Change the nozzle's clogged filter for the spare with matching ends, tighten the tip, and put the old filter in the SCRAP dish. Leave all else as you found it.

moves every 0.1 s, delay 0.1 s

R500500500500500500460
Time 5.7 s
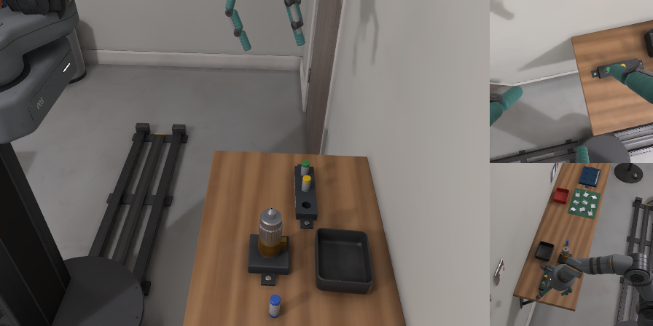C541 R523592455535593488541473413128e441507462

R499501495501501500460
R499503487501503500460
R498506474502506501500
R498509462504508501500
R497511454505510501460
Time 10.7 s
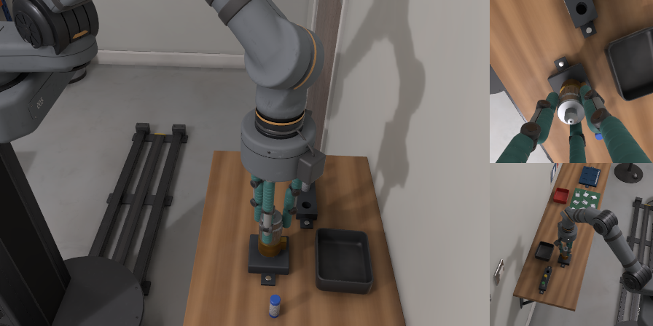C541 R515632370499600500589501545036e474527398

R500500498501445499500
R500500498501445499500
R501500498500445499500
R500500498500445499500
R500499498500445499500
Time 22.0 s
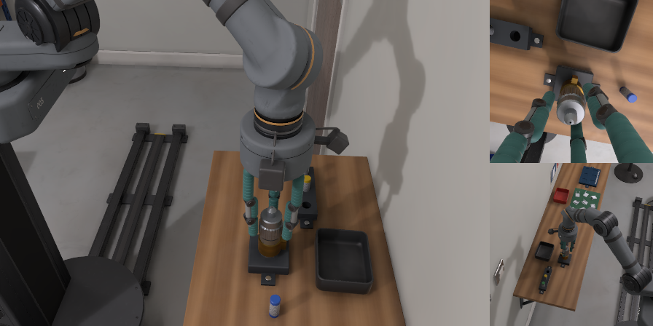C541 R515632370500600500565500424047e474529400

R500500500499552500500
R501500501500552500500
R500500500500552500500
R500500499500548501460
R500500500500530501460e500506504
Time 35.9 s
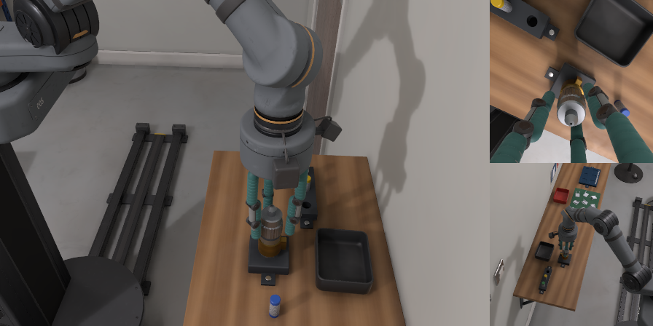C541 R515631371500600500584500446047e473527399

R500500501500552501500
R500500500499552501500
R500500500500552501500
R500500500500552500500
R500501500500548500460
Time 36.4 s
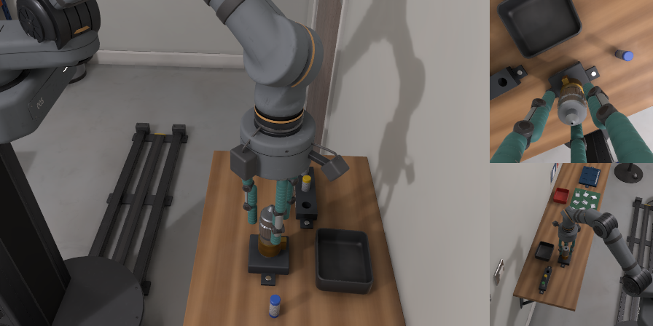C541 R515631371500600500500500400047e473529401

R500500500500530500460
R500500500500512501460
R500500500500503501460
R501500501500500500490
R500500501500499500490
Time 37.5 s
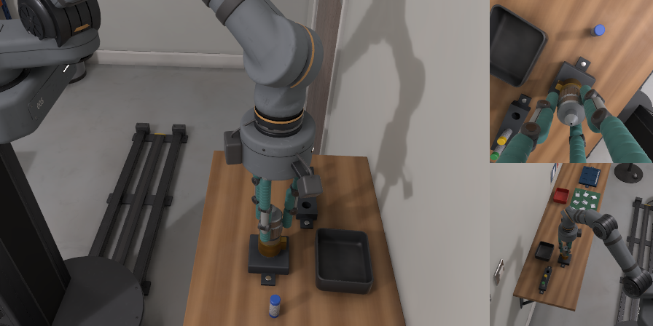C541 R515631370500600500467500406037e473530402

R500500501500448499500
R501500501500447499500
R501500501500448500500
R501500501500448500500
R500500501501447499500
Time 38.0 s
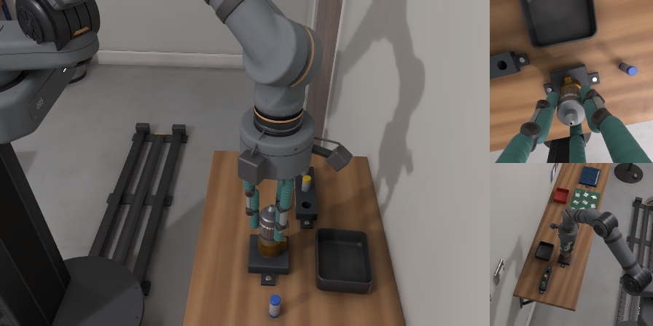C541 R515631370500600499560500420037e474527400

R500500501501447499500
R500500501500448499500
R500500501500448500500
R500500501500448500500
R500500501501448500500
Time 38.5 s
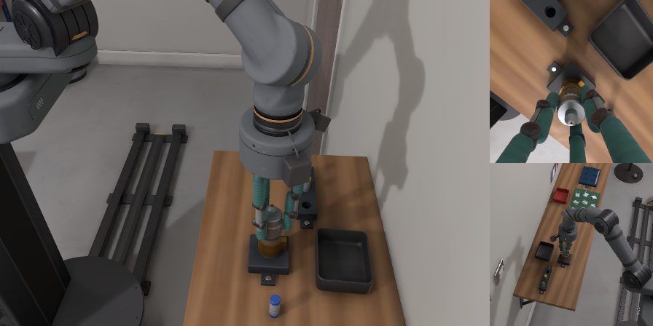C541 R515631371500600499600500508037e473525398

R500500501501448500500
R500500501501448500500
R500500501501447499500
R500500501500448499500
R500500501500448500500
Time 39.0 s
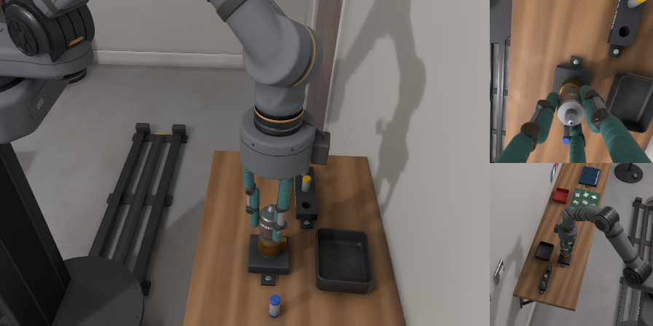C541 R515631371500600500547500588037e473524395

R500500501500448500500
R500500501501447500500
R500499501501447500500
R500499501500448500500
R500498501500448500500e499499499
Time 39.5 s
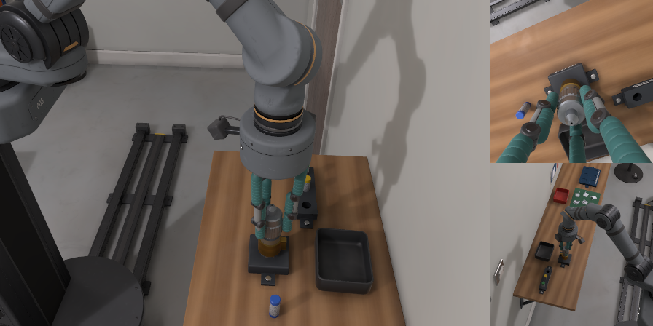C541 R515631371500600500451500587036e472523393

R500498501501448499500
R500498501501447499500
R500497501500447500500
R500497500500452500500
R500498500500470500500
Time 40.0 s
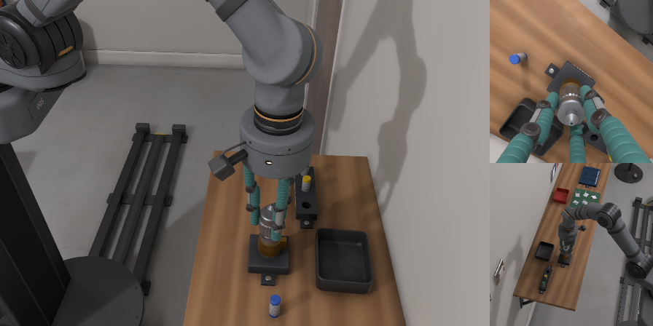C541 R515630371500600500400500506036e472523391

hold
hold
hold
R500493500
R500486500
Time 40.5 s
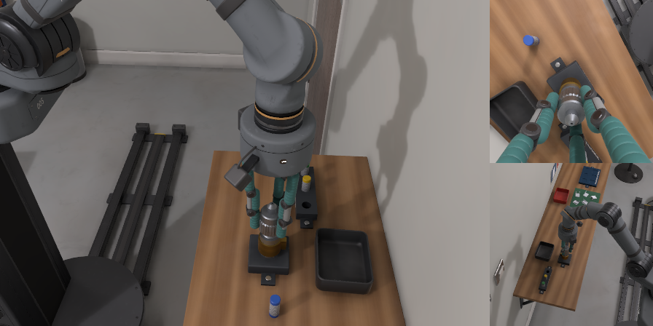C541 R515629371500600500401500489036e471522391

R500478501
R499474503
R497477511500501500500
R494485521501502500500
R490493534500503500500
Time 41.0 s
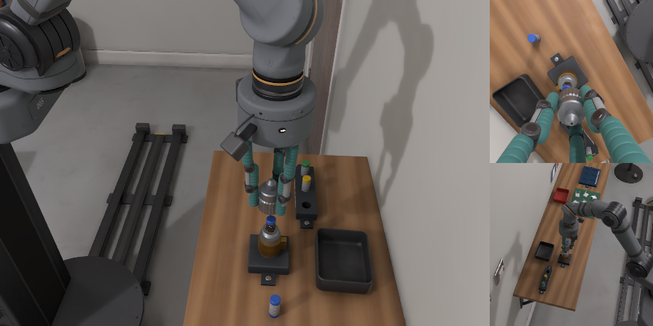C541 R514618375501600500400501491036e466516396

R488499543500504501500
R487508542500505501500
R489518535500505501500
R493532523
R497542511
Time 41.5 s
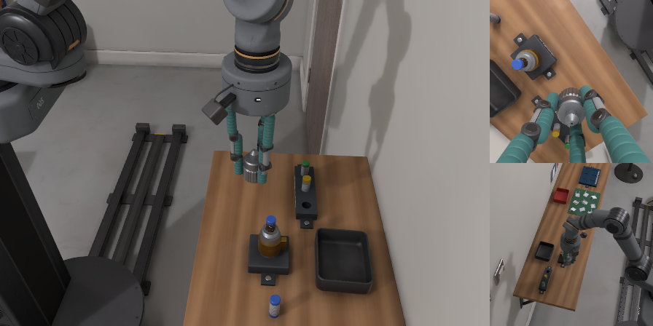C541 R508626395500600499400500498036e466513407

R499546503
R499545500
R499536500
R500525500
R500515499
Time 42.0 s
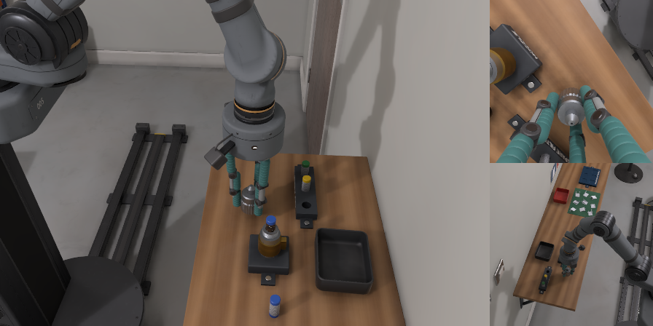C541 R508648396500600500400500498036e478524404

R500509499
R499504499
hold
R500500500
hold
R500501500500500500518
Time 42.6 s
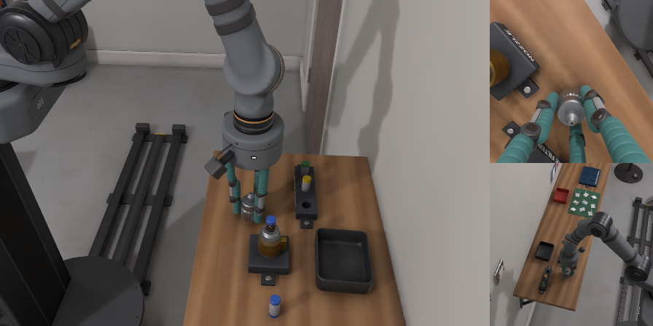C541 R508650396500600500400500498036e479526404

hold
hold
hold
hold
hold
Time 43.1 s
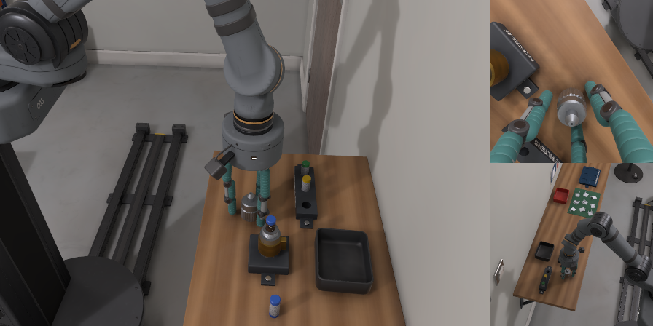C541 R508650396500600500400500498054e479526404

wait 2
R500491500
R500481500
R500470500
R500461500499500500486
R501458497493500501500
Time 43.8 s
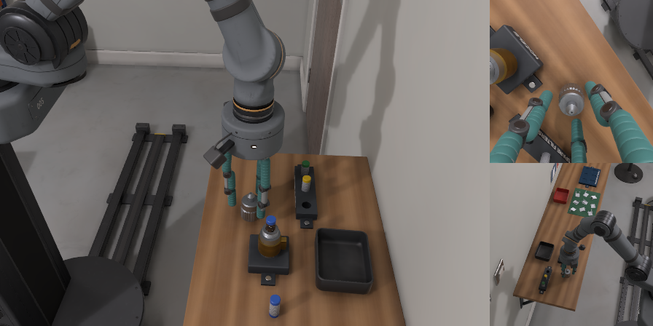C541 R508640396500600500400500498054e472518406

R501462493487501502500
R502468488483502502500e490488528
R503474483482502500500
R505482478482501497500
R505489475482501495500
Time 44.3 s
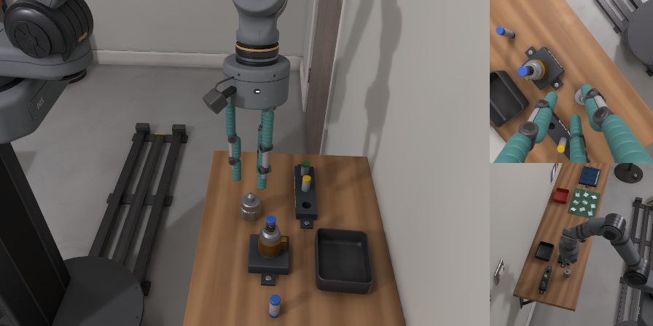C541 R509622390500597474400500500040e465511417

R506493475483501492500
R506496477485500490500
R505498479486499488500
R505501480487499487500
R506508484490499488500
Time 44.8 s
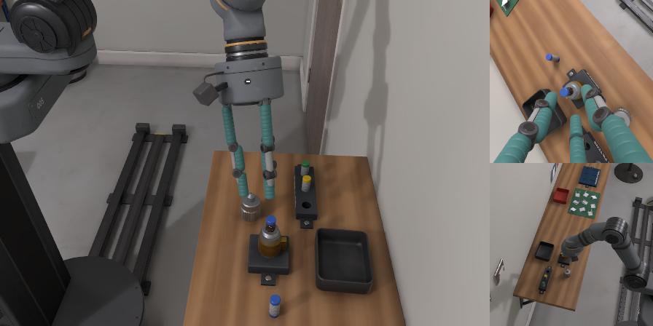C541 R512619377517584448402518498040e464511421

R506514488493498490500
R505516492495498492500
R503514496497499494500
R501509499
hold
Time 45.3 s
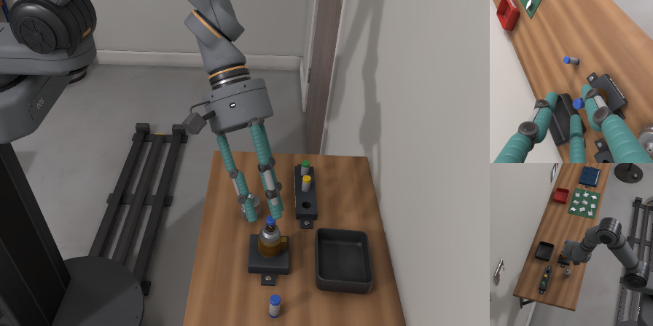C541 R514626372530575441406533493040e471516419

hold
R500500499
hold
hold
R502502499
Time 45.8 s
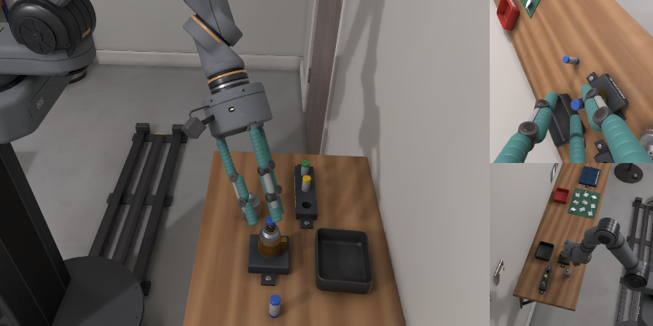C541 R514626372530575441406533494040e471516419

R503504498
R504506497
R504505497
R502503498
hold
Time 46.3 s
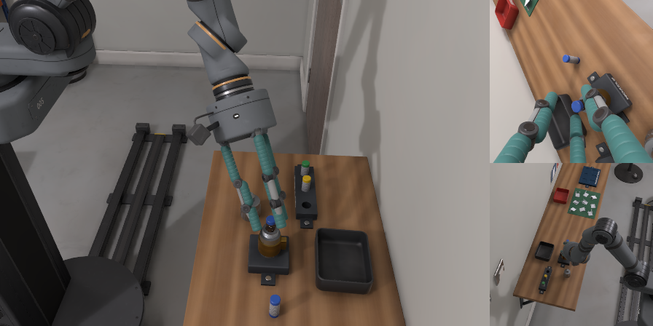C541 R516628370530575441406533494040e474518418

hold
R500500500500500500476
hold
hold
hold
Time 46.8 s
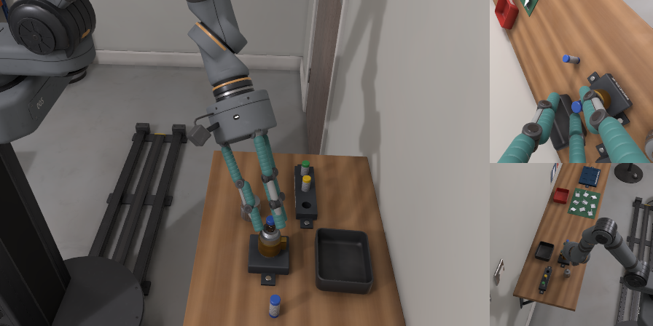C541 R516628370530575441406533494026e474518418

hold
hold
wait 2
R500494501
R500487501
R500482500
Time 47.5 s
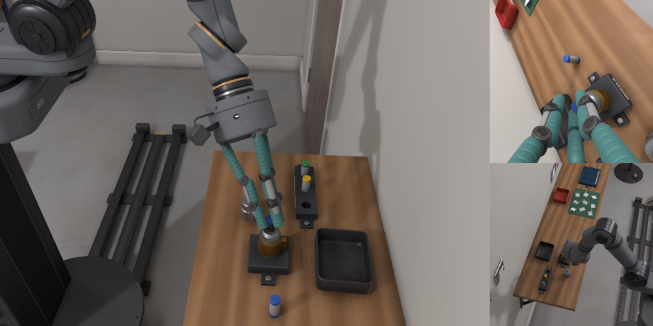C541 R516627370530575441406533494019e472516418

R502481500
R510483498500499499500
R521487497499499499500
R534493494498498499500
R544499493498497499500
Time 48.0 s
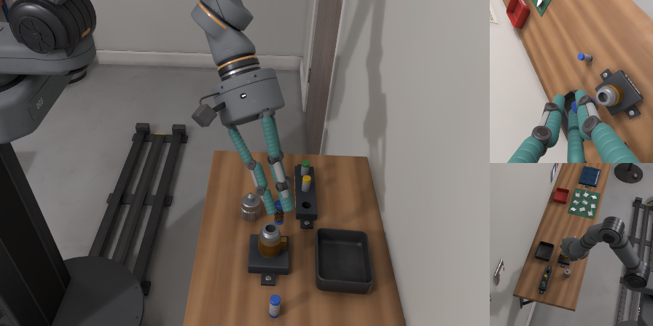C541 R522618369532574441406534492019e469514419

R548504493498497499500
R546510494498497499500
R535520496
R523529497499498498500
R512527498
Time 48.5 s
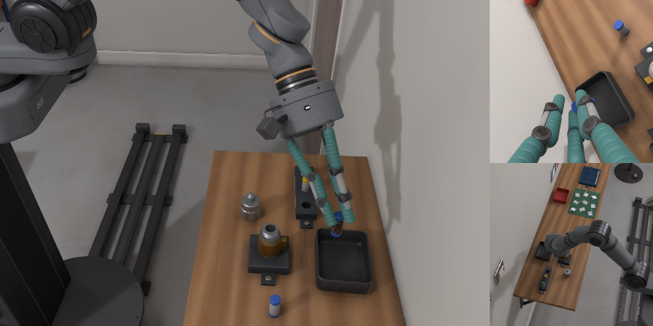C541 R544624366534572440407534488019e483528417

R503520499
R500511500
hold
hold
R499500500
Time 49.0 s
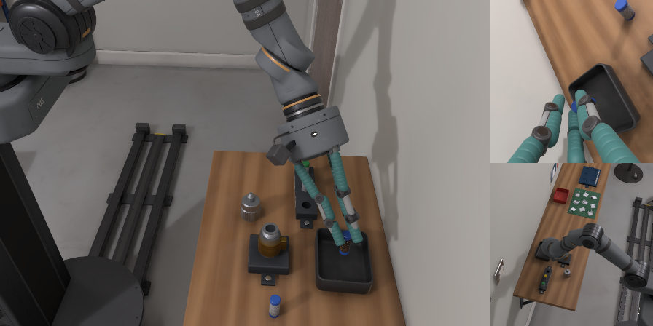C541 R547632366536572440407535487019e486532416

R499501500
R499507500
R500514500
R501519500
R500521500
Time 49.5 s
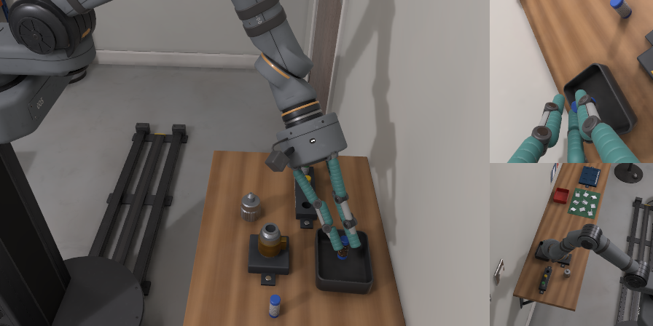C541 R546637366535572440407535487019e488536416

R499516500
R500510501
R500504501
hold
hold
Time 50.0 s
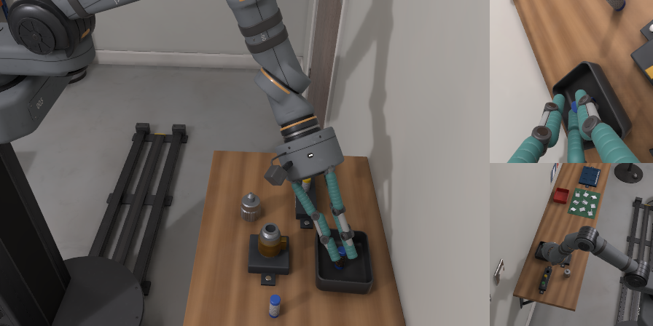C541 R546642366536571440407535487019e490539415

R500501500501500501519
hold
R500501500500500500500
hold
hold
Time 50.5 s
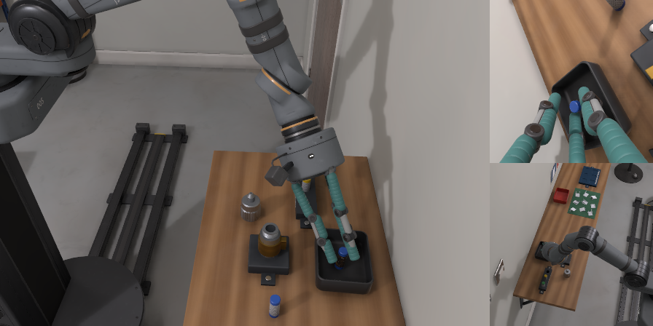C541 R546642366535572440407535487038e490539415

hold
hold
hold
hold
R500493500
R499485500500501501500
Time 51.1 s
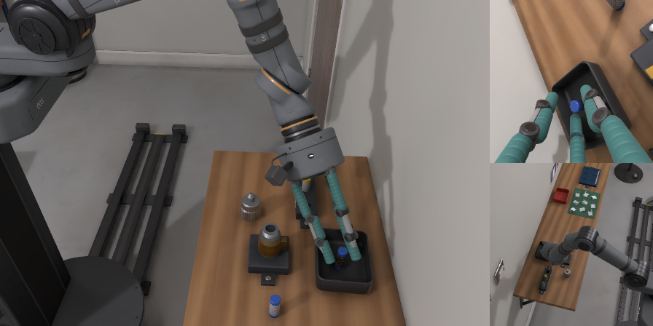C541 R546641366535572440407535487038e490538415

R496478497503503503500
R492475494505505506500
R487480490508507508500
R484487488511508509492
R481495485513509509500
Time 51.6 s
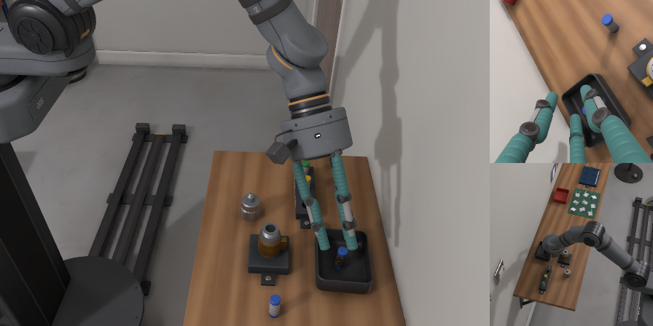C541 R541630362521582446403525500038e484530412

R478500484513509508500
R477502483513508507500
R478501484514508507500
R479501485515508505500
R480502486516508503500
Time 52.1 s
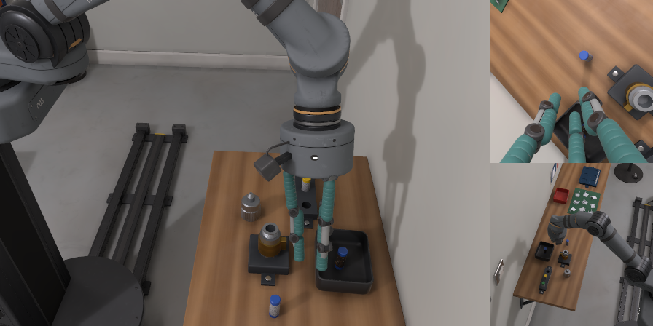C541 R529631353502594467402509520030e480531396

R481502486516508502500
R482503487515507501500
R482507487514507499500
R482510487513507498500
R486510489510505498500
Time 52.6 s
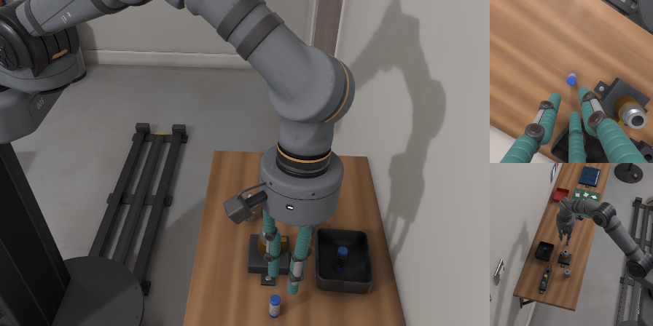C541 R519634346499600494406501535030e475534378

R492508493506503498500
R496504497
hold
R500500500500500500500
hold
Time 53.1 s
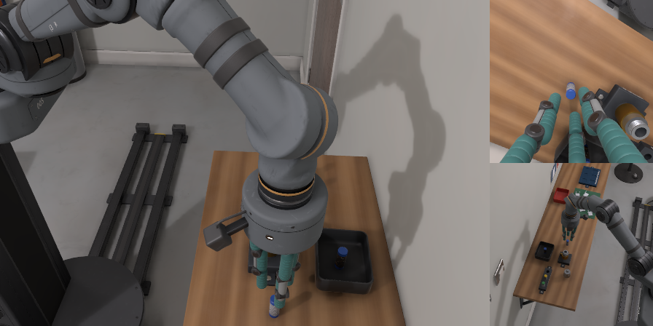C541 R516636344500600500407500538030e473535374

R500502499
R500507499
R500513499
R500517500
R500518500
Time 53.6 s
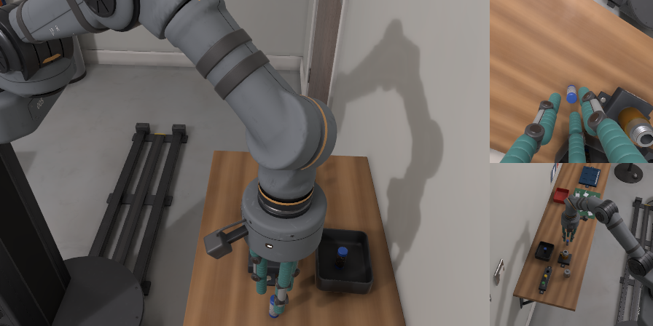C541 R516641343500600500407500538030e474538373

R500516500
R500512500500500500500
R500506500
hold
R500500500
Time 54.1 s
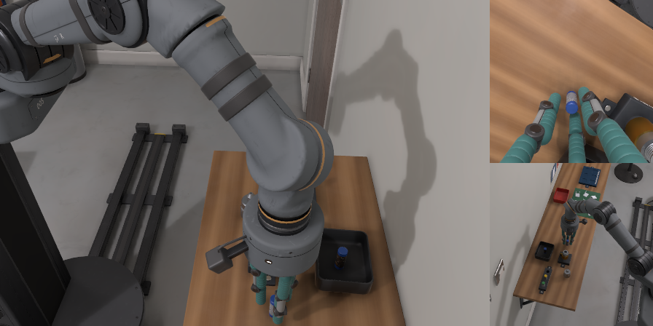C541 R516646343500600500407500538030e476541372

R500500500500500500481
hold
hold
hold
hold
hold
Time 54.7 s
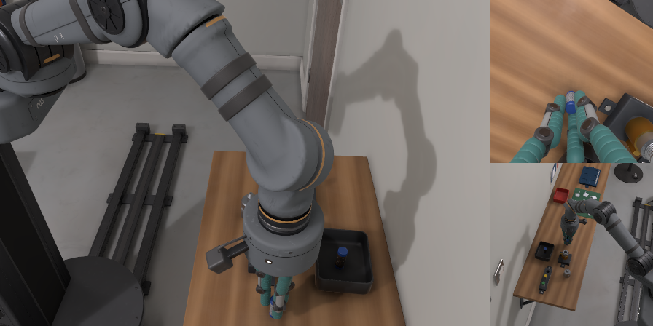C541 R516646343500600500407500538015e476541372

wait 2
R500493500
R500486500
R500480501
R500475502
R500466504500499500500
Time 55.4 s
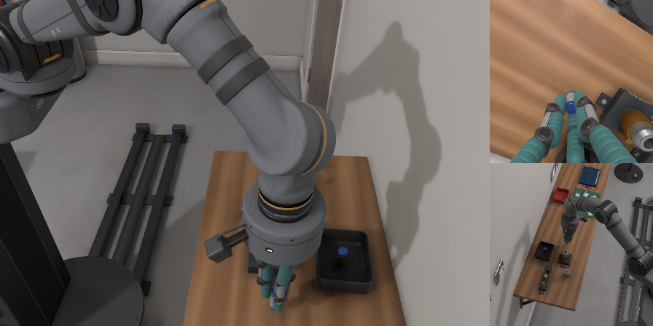C541 R516638344500600500407500538015e474536374

R500459509500497500500
R499460516500494501500
R499468523501492501500
R499481529501488501500
R499491532500484501500
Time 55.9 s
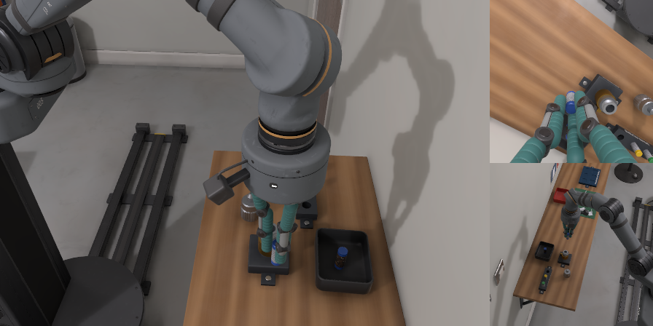C541 R516620354500600500403500525015e469525382

R499497535500483500500
R498500535500483500500
R498505528501487500500
R499510519501491501500
R500513509
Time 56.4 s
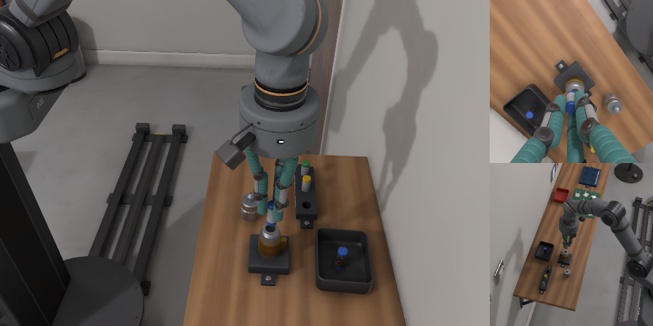C541 R515621370500600500400500498015e468520391

R500512503500499500500
R500507501
hold
hold
hold
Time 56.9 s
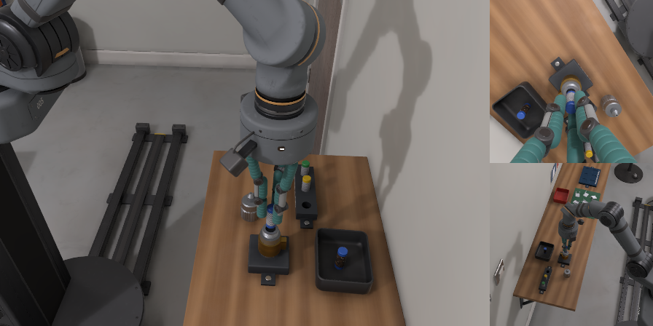C541 R515624371500600500400500497015e469520391

R500501499
R500503499
R500505500
R500506500
R500505500
R500505500
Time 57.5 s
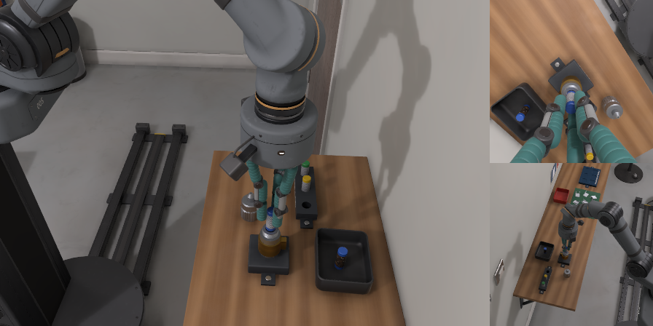C541 R515627370500600500400500497015e470522391

R500505500
R500506500
R500505500
R500505500
R500505500
